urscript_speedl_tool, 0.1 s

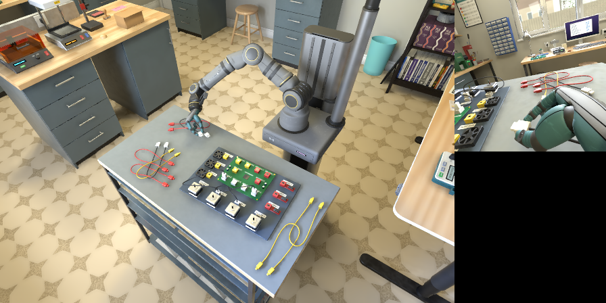R -170 845 909, 50 53 -69, -81 0 -59, 6, tips 13 26 104, 13 52 105, 5 37 54. Base. Camera 1758, -4 73 68, 100 5 0

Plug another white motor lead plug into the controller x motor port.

speedl(in_tool([0.003, -0.001, 0.003, 0.03, 0.00, -0.02]), a=5)
rq_move(255)
set_thumb([0.000, 0.000, 0.000])
set_index([0.000, 0.000, 0.000])
set_middle([0.000, 0.000, 0.000])
set_base([0.000, 0.000, 0.00])
